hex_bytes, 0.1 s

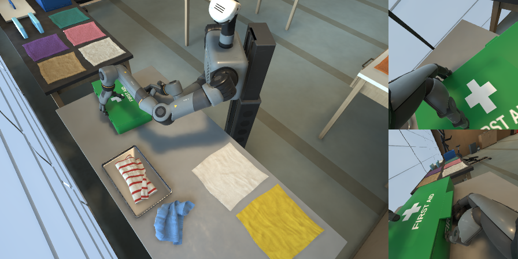R -272 1061 1042, -75 55 -37, -35 14 93, 39, tips 14 19 123, 26 75 125, 6 75 125, -15 76 121. L -422 1016 942, 35 91 22, 78 -41 47, 96, tips 17 13 122, 30 -111 122, 6 -111 124, -18 -109 120. Base. Camera 1106, 2 80 60, 100 -3 0

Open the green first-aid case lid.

80F8038158008008009368008008008008008008008008008008008008008008008008008000988008008007F3812801800800800800800800800800800
